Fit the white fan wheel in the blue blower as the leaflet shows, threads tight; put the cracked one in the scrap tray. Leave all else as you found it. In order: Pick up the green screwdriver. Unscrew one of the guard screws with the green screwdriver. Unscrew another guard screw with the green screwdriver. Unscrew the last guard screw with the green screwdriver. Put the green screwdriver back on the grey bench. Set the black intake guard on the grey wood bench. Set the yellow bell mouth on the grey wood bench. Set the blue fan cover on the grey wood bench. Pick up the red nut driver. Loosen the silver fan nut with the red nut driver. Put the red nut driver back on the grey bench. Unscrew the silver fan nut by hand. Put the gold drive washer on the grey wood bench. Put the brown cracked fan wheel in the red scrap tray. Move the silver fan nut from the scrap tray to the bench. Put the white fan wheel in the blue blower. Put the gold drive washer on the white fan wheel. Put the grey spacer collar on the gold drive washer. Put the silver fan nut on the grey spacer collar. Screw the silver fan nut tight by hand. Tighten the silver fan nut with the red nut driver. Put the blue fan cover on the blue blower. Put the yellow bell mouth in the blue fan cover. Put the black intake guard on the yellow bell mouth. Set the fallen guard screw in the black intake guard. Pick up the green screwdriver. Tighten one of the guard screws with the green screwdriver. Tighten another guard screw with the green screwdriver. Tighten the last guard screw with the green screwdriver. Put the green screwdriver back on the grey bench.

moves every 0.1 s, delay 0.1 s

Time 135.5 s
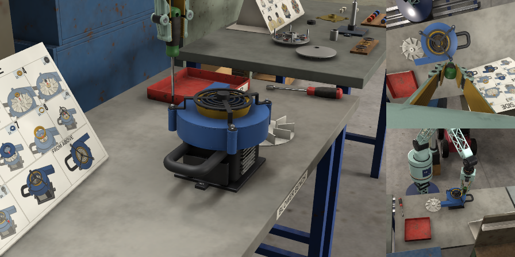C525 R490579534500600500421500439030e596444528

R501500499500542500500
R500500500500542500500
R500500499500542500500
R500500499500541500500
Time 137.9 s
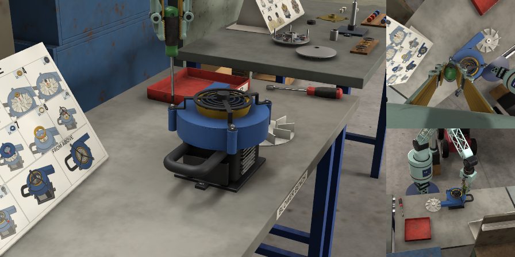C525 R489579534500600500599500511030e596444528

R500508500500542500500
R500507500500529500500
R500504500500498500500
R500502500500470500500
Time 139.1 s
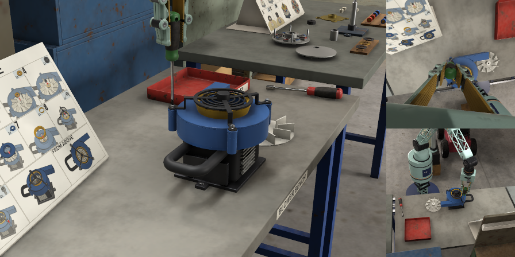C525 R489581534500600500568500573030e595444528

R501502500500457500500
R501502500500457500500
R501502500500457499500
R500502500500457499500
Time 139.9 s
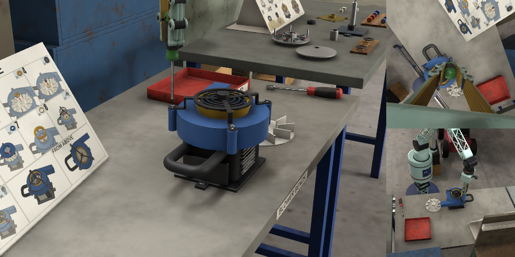C525 R490581534500600500454500589030e595444528

R501502500500457499500
R501502501500457499500
R500502501500457499500
R501502501500457499500
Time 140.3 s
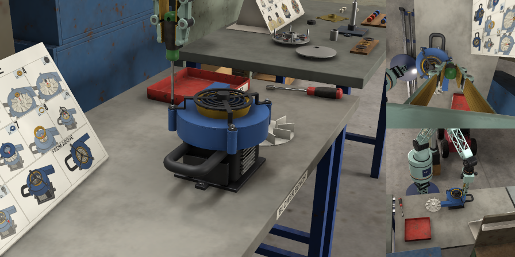C525 R490581534500600500411500546030e596444528

R501501500500457499500
R500501500500457499500
R501501501500457499500
R501501501500457499500
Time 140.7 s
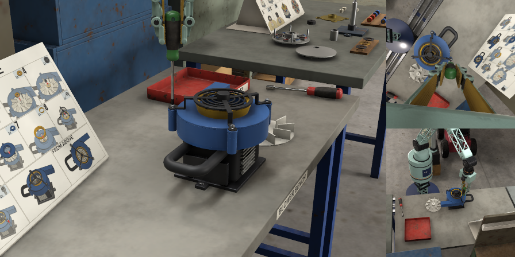C525 R490581534499600500401499486030e596444528

R500501501500457499500
R500501500500457499500
R500501500501458499500
R500501500501458499500
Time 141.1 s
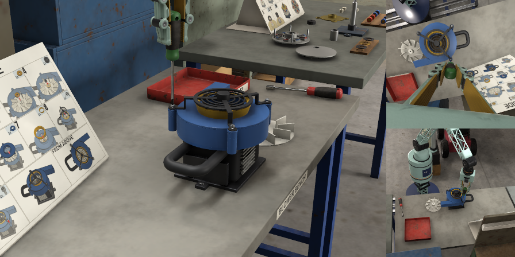C525 R490581534500600500428500430030e596444528

R501501501500458500500
R500501501500466499500
R500501501500482499500
hold
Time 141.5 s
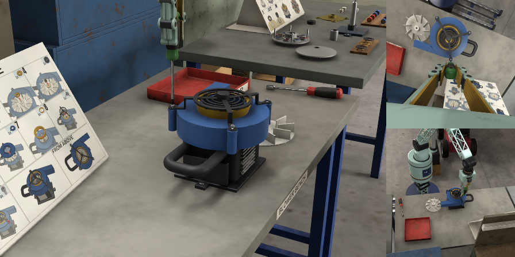C525 R490581535499600499473499404030e596444528

hold
hold
R500496500
R500492500501503499500
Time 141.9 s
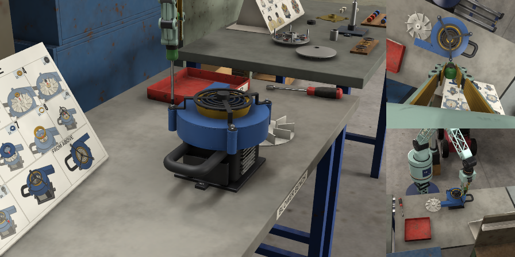C525 R490581535500600499475499403030e596444528

R501492500501517499500
R501496499500533500500
R500499499500541500500
R500499500500542500500
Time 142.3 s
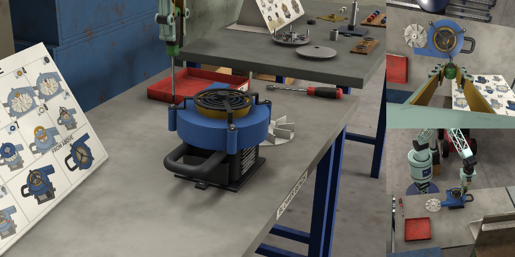C525 R490579534500600500446500416030e596444528

R500500500500542500500
R501500500500542500500
R500500499500542500500
R500500499500542500500
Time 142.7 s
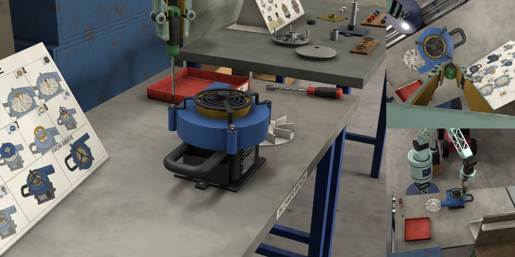C525 R490579534500600500407500463030e596444528

R500500499501542500500
R500499499501542500500
R500499499500542500500
R500500500500542500500
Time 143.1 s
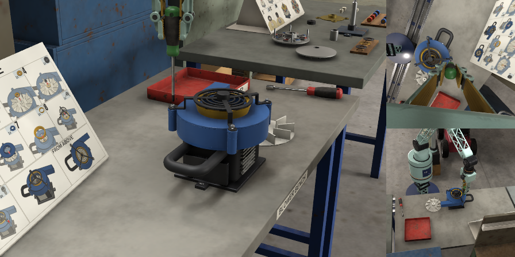C525 R490579534500600500403500523030e596444528

R500500500500542500500
R500500499500542500500
R500500499500542500500
R499500500500542500500
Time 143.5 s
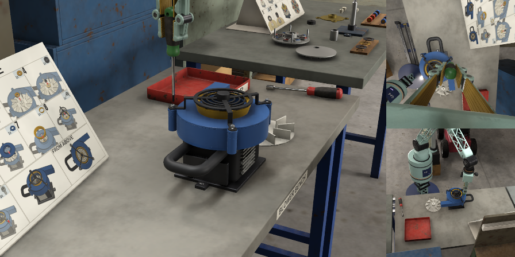C525 R490579534500600500434500575030e596444528

R499500500500541500500
R499499500500542500500
R499499500500542500500
R499500500500542500500
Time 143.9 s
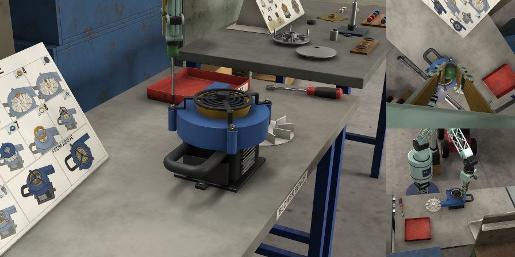C525 R490579534500600500490500599030e596444528

R500500500500542500500
R500500500500542500500
R499499500500542500500
R499500500500542500500
